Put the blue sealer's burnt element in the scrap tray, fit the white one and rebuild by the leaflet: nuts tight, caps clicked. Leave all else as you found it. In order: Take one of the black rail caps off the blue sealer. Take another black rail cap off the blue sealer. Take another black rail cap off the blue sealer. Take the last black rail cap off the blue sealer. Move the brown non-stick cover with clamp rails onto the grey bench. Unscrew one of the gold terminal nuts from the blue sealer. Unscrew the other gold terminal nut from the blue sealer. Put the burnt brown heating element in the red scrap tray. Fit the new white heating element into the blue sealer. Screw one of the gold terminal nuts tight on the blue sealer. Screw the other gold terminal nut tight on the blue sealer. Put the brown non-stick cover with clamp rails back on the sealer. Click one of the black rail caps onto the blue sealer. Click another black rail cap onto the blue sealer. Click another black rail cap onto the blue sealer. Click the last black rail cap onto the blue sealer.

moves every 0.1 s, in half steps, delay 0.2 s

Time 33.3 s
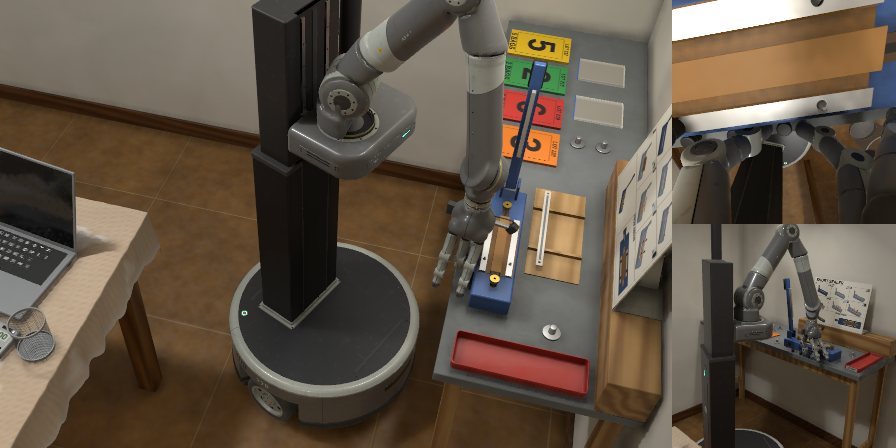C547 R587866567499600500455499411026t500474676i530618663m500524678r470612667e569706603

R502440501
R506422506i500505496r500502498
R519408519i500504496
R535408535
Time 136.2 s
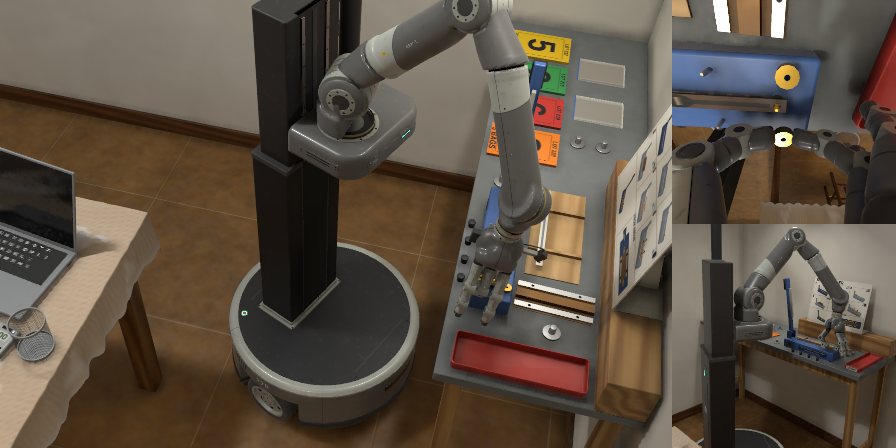C547 R590854539483598505475500403015t500479658i530594676m500518660r470595676e575713596

R501514503t500503499m500495498
Rt500501499m500498499
R498502499500498500500t500499500m500501500
R498502499500500500500t500498500m500502500
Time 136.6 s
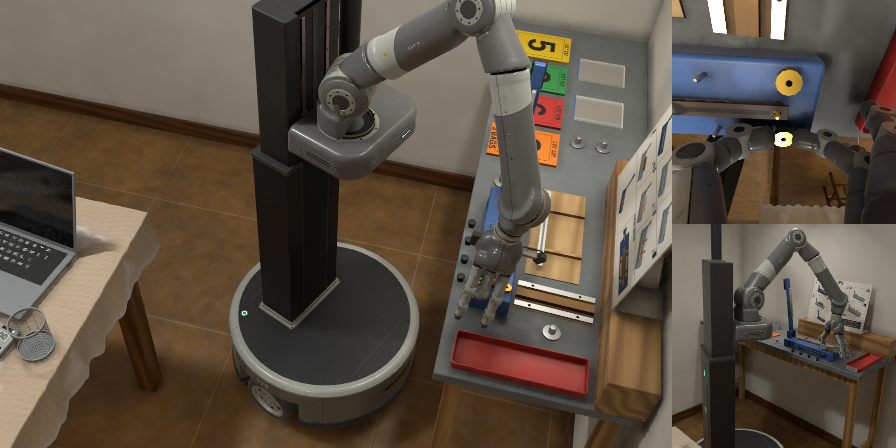C547 R590857539483598504475499403016t500479657i530594676m500518660r470595676e577714596

R500502500t500496500m500503500
Rt500496500m500503500
Rm500503500
Rt500497501
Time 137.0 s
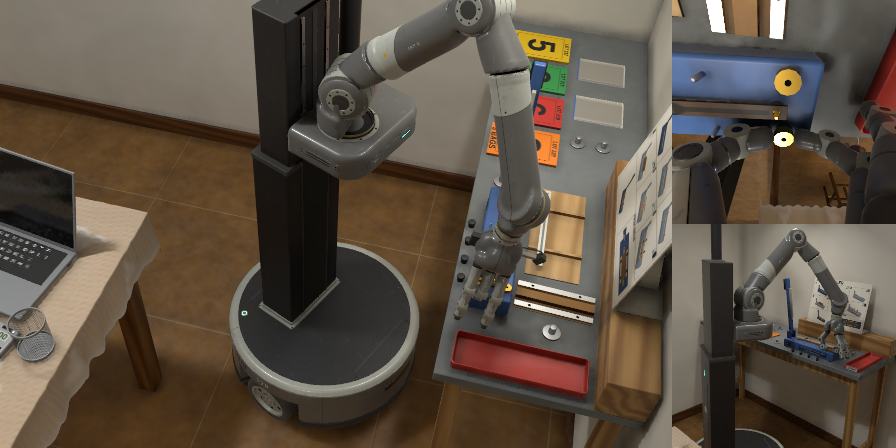C547 R590857539483598504475499403020t500477657i530594676m500520659r470595676e577715596

Rm500502500
R500498500t500497501
R500484500m500502501
R502468504500504500500t500499501i500502499m500501501r500502499
R508460517499524497500t500501500i500515492r500515492
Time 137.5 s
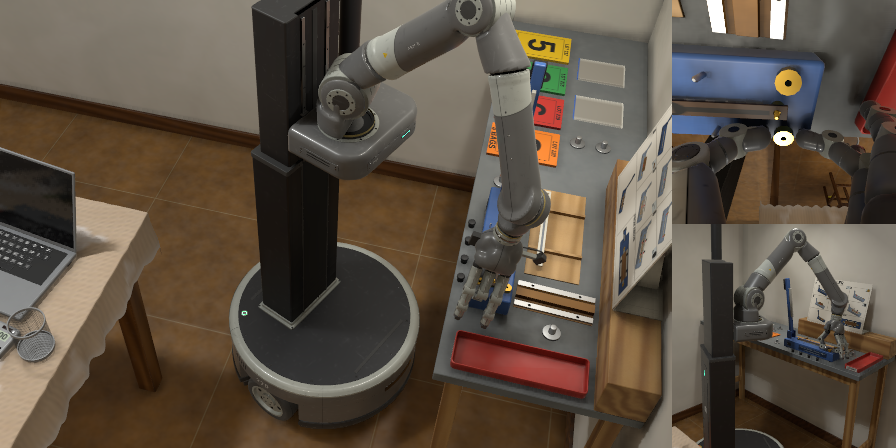C547 R590857539483598504475499403026t500473658i530594676m500523659r470595676e577715596

R516464530499546494500i500520489r500520489
R522476540497566493500i500520488r500519488
R524486547495580492500i500515489r500515489
R524494547493584493500i500510492r500510492
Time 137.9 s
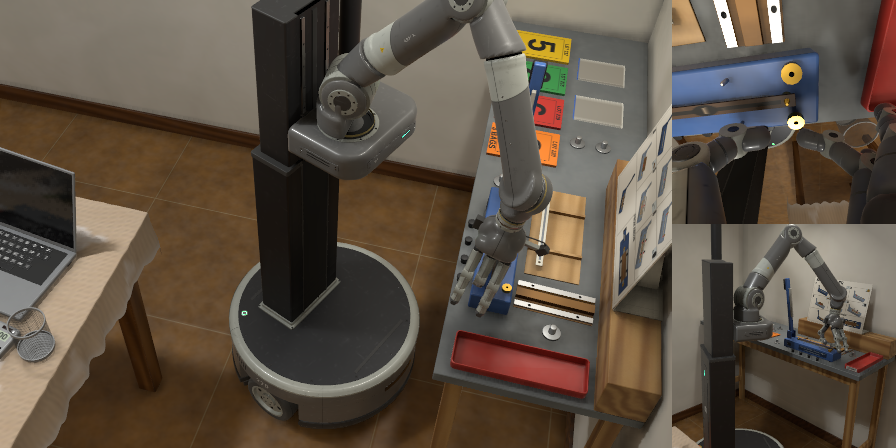C547 R593849543487599506452499413027t500474658i530611668m500524660r470611668e573710600

R524498547492586495500i500506494
R524500547492586495500i500504497r500503497e510498561
R524500547491586496500e512502570
R527502551491582499500
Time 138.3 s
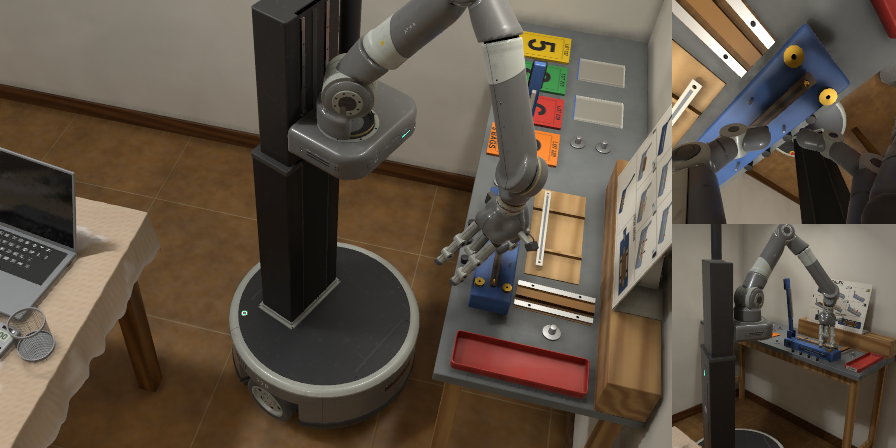C547 R598848554497600506408499461026t500474658i530623658m500524660r470623659e573708611

R527502551493572500500r500501499
R524506544494548501500
R519510534497526501500
R510508518
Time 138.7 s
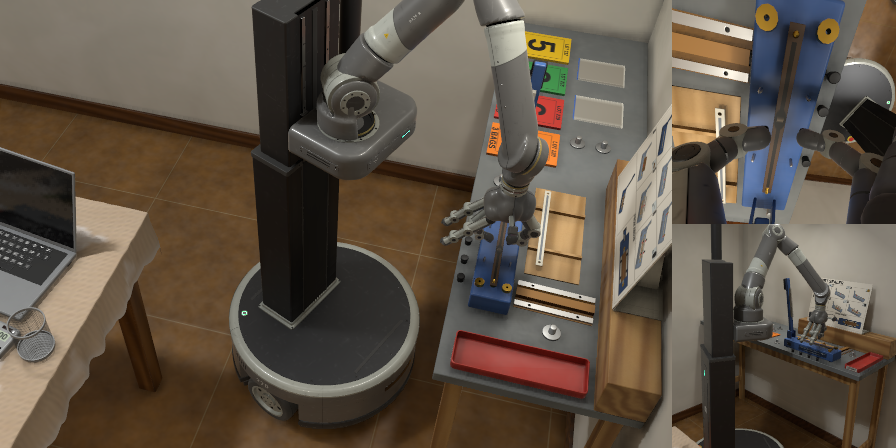C547 R604848565500600501402499518026t500474658i530625657m500524660r470624657e576709626

R502502504500502500500
R500500500
hold
R500502500
